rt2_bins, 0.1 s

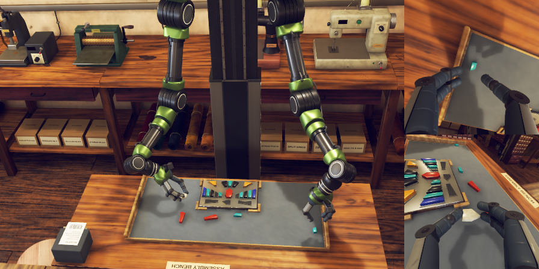R 496 -202 942, 41 74 -53, 91 -33 25, 28, tips 0 -24 145, 12 18 146, -12 23 147. L 623 342 957, 0 0 -100, 23 -97 0, 34, tips 0 26 145, 12 -25 146, -12 -25 147. Base. Camera 1913 122 2356, -78 -12 -61, -10 99 -7

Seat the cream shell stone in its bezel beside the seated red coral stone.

0 127 146 126 124 131 96 230 128 128 128 128 128 128 128 128 128 128 128 128 128 128 128 188 128 128 128 128 128 128 128 128 128 128 128 128
